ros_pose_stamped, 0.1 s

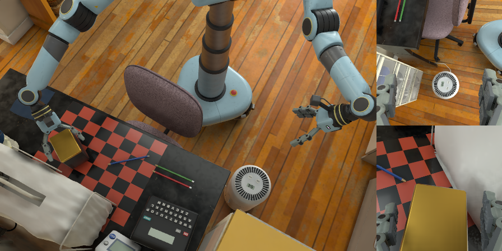R 415 -719 112, 74 23 -63, 42 -89 16, 104. L 596 50 230, -21 -58 -79, -81 55 -19, 104. Camera 851 -388 1153, -36 10 -93, 28 96 0
right_pose: {position: {x: 0.4149, y: -0.7192, z: 0.1115}, orientation: {x: -0.872, y: -0.231, z: -0.432, w: 0.020}}
right_gripper: {position: 0.1040}
left_pose: {position: {x: 0.5963, y: 0.0499, z: 0.2305}, orientation: {x: 0.414, y: -0.850, z: 0.228, w: 0.233}}
left_gripper: {position: 0.1040}

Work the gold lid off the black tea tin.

right_pose: {position: {x: 0.4153, y: -0.7194, z: 0.1119}, orientation: {x: -0.872, y: -0.230, z: -0.431, w: 0.020}}
right_gripper: {position: 0.0640}
left_pose: {position: {x: 0.5966, y: 0.0500, z: 0.2304}, orientation: {x: 0.414, y: -0.850, z: 0.228, w: 0.234}}
